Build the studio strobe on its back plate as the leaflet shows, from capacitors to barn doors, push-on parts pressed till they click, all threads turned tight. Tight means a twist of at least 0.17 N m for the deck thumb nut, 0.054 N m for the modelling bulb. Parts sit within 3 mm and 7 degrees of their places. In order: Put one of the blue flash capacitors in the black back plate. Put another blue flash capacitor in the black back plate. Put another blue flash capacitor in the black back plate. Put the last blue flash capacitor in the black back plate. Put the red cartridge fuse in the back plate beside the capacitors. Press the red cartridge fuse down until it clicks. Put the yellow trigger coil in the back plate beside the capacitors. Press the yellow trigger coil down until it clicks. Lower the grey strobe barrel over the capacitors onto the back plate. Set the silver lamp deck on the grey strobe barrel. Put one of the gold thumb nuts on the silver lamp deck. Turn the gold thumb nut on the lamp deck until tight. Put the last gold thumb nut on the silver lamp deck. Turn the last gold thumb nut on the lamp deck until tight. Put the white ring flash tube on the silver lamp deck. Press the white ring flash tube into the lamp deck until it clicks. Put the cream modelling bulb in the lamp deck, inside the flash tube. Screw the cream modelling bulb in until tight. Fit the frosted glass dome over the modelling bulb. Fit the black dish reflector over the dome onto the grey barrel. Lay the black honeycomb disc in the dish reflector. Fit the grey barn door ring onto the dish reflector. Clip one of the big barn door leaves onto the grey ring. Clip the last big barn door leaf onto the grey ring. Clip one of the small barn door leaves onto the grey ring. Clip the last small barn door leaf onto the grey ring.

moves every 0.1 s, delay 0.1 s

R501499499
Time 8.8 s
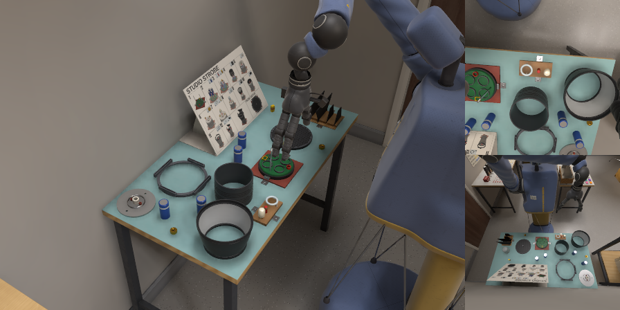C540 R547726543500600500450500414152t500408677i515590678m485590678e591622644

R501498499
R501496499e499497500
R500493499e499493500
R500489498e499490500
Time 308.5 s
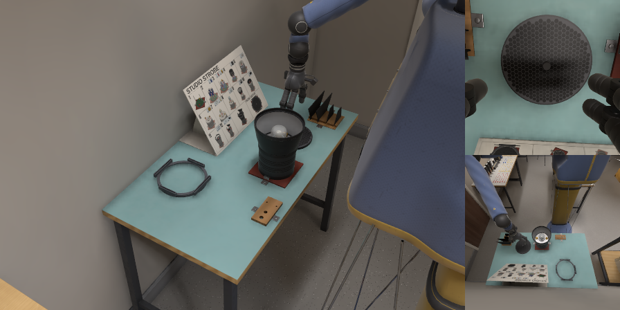C540 R563791667502600499448500414104t500430677i515556678m485555678e652639667

R500534497t500511500i500488500m500488500e486515500
R500522497t500511500i500488500m500488500
R500510497t500511500i500488500m500488500
Rt500510500i500488500m500488500
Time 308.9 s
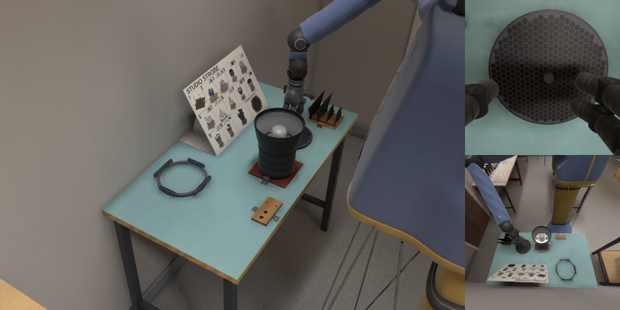C540 R563805667501600499448500415077t500442677i515543678m485541678e646646667

Rt500510500i500488500m500488500
Rt500512500i500488500m500488500
Rt500512500i500488500m500488500
Rt500512500i500494500m500495500
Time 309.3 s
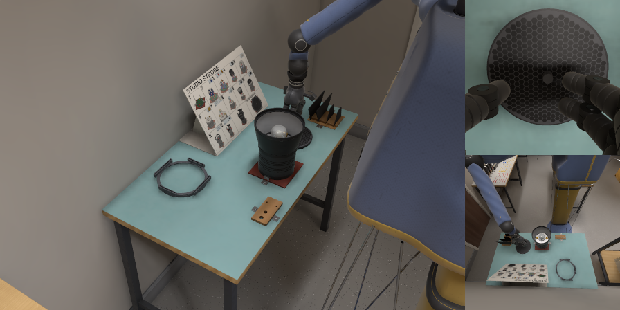C540 R563805667500600500448500415054t500453677i515530678m485529678e646647667

Rt500512500i500495500m500495500
Rt500513500i500496500
Rt500513500
Rt500503499i500497499m500497499
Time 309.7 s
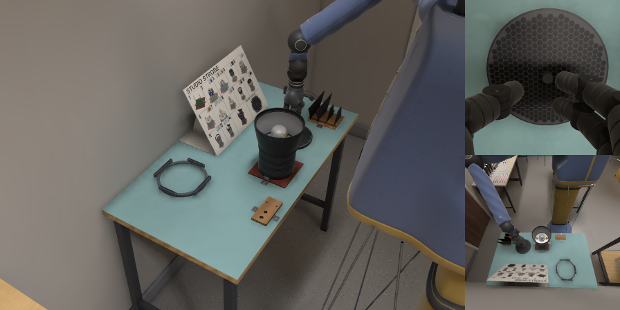C540 R563805667500600500448500415029t500470677i515522678m485522678e646647667

Rt500511496i500490497m500490497
R500503498t500502499i500499500m500499500
R501514496t500510498i500495499m500495499
R501521495501499501500t500497502i500505502m500505502
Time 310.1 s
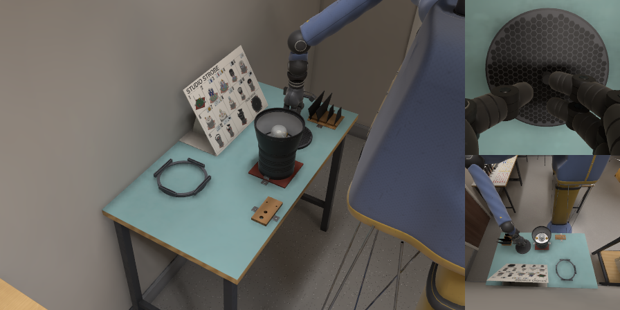C540 R563806667500600500448500415015t500478675i515516676m485516676e645647667

R501520497t500499502
R501514499t500497502i500504501
R500506499
Rm500501500
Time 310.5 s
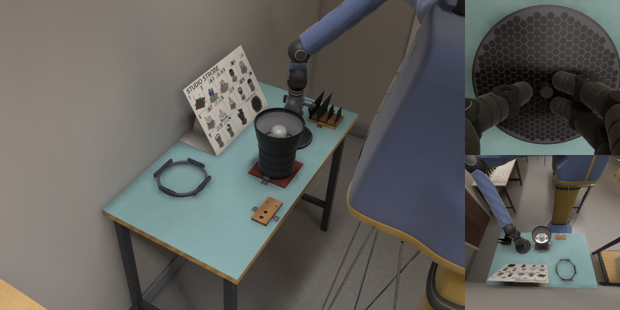C540 R563815666500600500449500414020t500478677i515520678m485520678e642652666

hold
hold
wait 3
R500498499
hold
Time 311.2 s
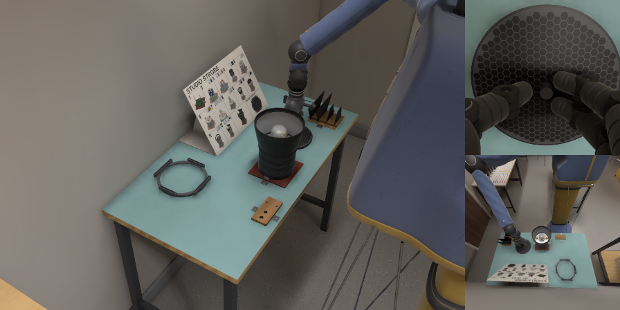C540 R563815666500600500449500414021t500478677i515520678m485521678e642652666

hold
Rt500503500i500498500m500497500
Rt500506500i500495500m500495500
Rm500495500
Rt500506500i500495500m500495500
Rt500506500i500495500m500495500
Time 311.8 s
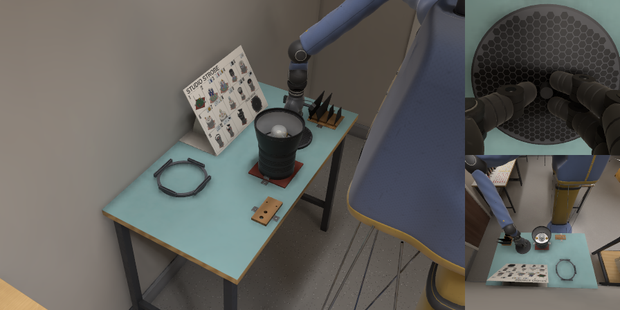C540 R563815666500600500449500414011t500483677i515516678m485516678e642652666

Rt500505500i500495500m500495500
Rt500506500i500495500m500495500
Rt500500499i500495500m500494500
Rt500502499i500499499m500499499
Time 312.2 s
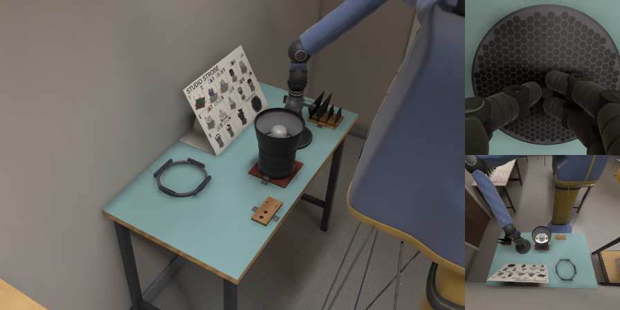C540 R563815666500600500449500414001t500488677i515512679m485511678e642652666

Rt500504497i500497498m500498498
Rt500508497i500496498m500497498
hold
hold
hold
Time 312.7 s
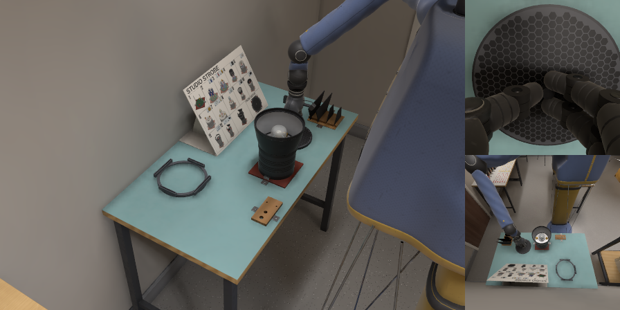C540 R563815666500600500449500414000t500490676i515510678m485510678e642652666

R500484499
R500469499e509486501
R501454498e516479501
R500443498e519475501
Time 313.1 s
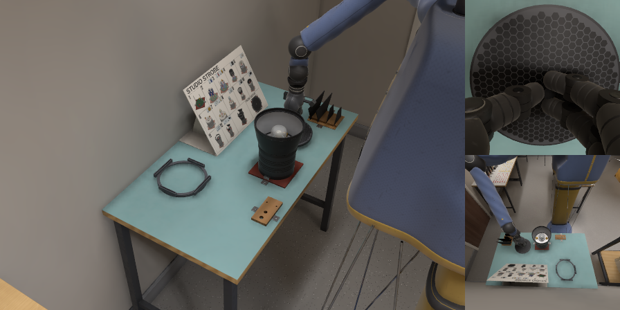C540 R563809666499600501449500414000t500490676i515510678m485510678e645649667

R500438498
R500438498
R500439499
R499438498e515480499
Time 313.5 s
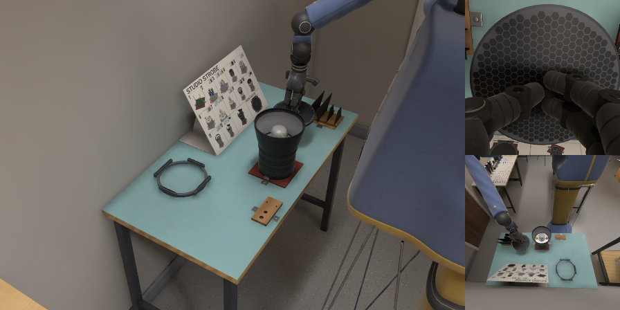C540 R563786666499600501449500414000t500490676i515510678m485510678e656638666

R498439495499500499500e511480497
R496443489
R489458471
R482476453
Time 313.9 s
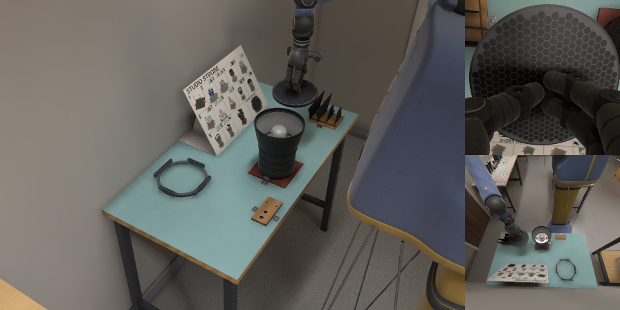C540 R562757664498600501449500414000t500490676i515510678m485510678e664630665

R478490444e470495505
R477496442e465495505
R478498442e463497504
R480499443
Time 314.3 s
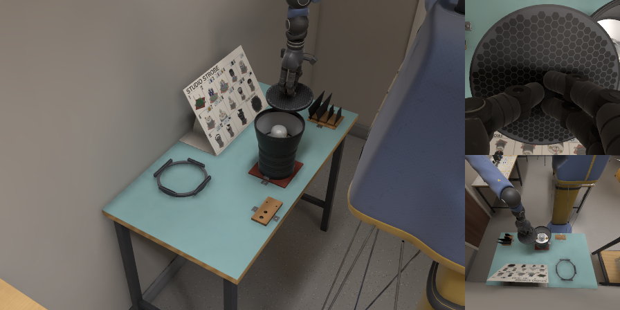C540 R555751645499600501449500414000t500490676i515510678m485510678e652627667

R482500448
R485503457
R491509471
R495512486e490506500
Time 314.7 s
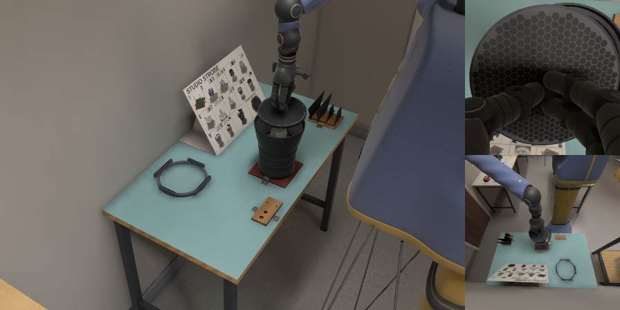C540 R546752620500600501449501414000t500490676i515510678m485510678e634628667

R499508494e498504500
Re502501500
hold
hold
